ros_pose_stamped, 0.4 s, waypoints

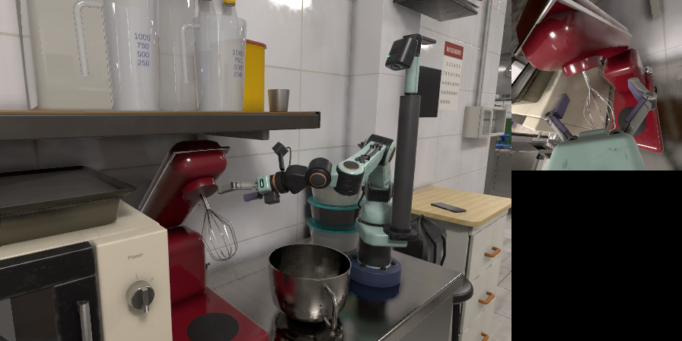R 409 360 351, 90 -30 -31, -41 -84 -37, 92. Camera 290 1055 526, 9 -98 -17, -100 -10 0
pose: {position: {x: 0.4088, y: 0.3597, z: 0.3512}, orientation: {x: -0.758, y: 0.285, z: -0.587, w: 0.020}}
gripper: {position: 0.0920}

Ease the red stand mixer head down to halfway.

pose: {position: {x: 0.4273, y: 0.3724, z: 0.3683}, orientation: {x: -0.740, y: 0.243, z: -0.627, w: 0.009}}
